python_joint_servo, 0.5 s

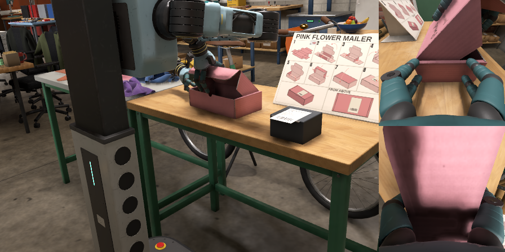R joints 79 15 -94 112 56 -92 101, 404 16 931, 37 -3 -93, 93 -5 37, 103, tips 18 -48 131, 19 71 129, -19 70 129, -19 -49 131. L joints 34 45 -49 73 130 -73 -10, 469 141 885, -7 -94 -33, -100 8 -2, 86, tips 20 52 130, 19 -50 131, -19 -49 132, -19 49 132. Torso joints 722. Base. Camera -613 -980 1282, 62 70 -35, 73 -68 -7
right.servo_j([1.377, 0.268, -1.649, 1.960, 0.979, -1.608, 1.767])
right.gripper.move(0.103)
right.move_thumb(0.018, -0.048, 0.131)
right.move_index(0.019, 0.071, 0.129)
right.move_middle(-0.019, 0.070, 0.129)
right.move_ring(-0.019, -0.049, 0.131)
left.servo_j([0.588, 0.784, -0.848, 1.271, 2.266, -1.273, -0.182])
left.gripper.move(0.086)
left.move_thumb(0.020, 0.052, 0.130)
left.move_index(0.019, -0.050, 0.131)
left.move_middle(-0.019, -0.049, 0.132)
left.move_ring(-0.019, 0.049, 0.132)
torso.move(0.722)
base.move(0.000, 0.000, 0.000)

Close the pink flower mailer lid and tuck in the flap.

right.servo_j([1.375, 0.272, -1.487, 1.910, 1.273, -1.686, 1.670])
right.gripper.move(0.101)
right.move_thumb(0.018, -0.051, 0.131)
right.move_index(0.019, 0.065, 0.132)
right.move_middle(-0.019, 0.059, 0.131)
right.move_ring(-0.019, -0.051, 0.131)
left.servo_j([0.584, 0.780, -0.855, 1.267, 2.251, -1.255, -0.179])
left.gripper.move(0.071)
left.move_thumb(0.017, 0.046, 0.132)
left.move_middle(-0.019, -0.050, 0.132)
left.move_ring(-0.019, 0.050, 0.132)
torso.move(0.721)
